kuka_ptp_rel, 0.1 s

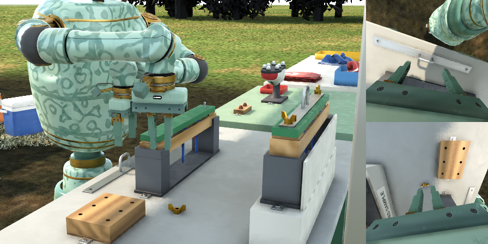R joints 100 42 -89 62 -125 111 -131, 611 -349 187, 0 1 -100, -90 -43 0, 20. L joints 77 -12 -87 95 111 -123 -17, 311 -135 100, -1 0 -100, -28 96 0, 81. Torso joints 287. Base. Camera 1234 -1134 486, -57 79 -24, 81 58 0

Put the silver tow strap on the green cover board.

L: PTP_REL {A1 -0.84, A2 0.07, A3 -0.06, A4 -0.40, A5 -0.76, A6 0.16, A7 -1.91}
